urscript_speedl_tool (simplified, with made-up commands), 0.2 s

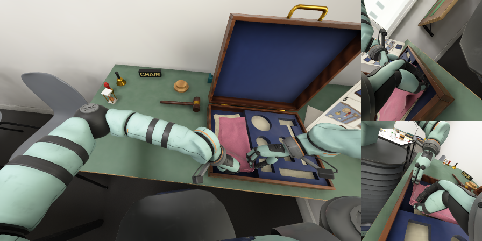R 274 445 90, -20 91 -36, -93 -5 37, 0, tips 14 32 105, 18 45 104, 4 44 103. L 172 459 77, 10 99 -2, -98 11 17, 0, tips 14 -34 104, 17 -43 104, 4 -42 102. Base. Head -7 44. Camera 488, 2 85 52, 100 -3 0

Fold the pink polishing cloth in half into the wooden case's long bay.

right: speedl(in_tool([-0.003, -0.003, 0.002, 0.00, 0.00, 0.00]), a=5)
right: rq_move(255)
right: set_thumb([0.000, 0.000, 0.000])
right: set_index([0.000, 0.000, 0.000])
right: set_middle([0.000, 0.000, 0.000])
left: speedl(in_tool([0.000, 0.000, 0.000, 0.00, 0.00, 0.00]), a=5)
left: rq_move(222)
left: set_thumb([-0.007, 0.050, 0.006])
left: set_index([0.001, -0.053, 0.009])
left: set_middle([0.000, -0.057, 0.017])
set_base([0.000, 0.000, 0.00])
set_head([0.00, 0.00])
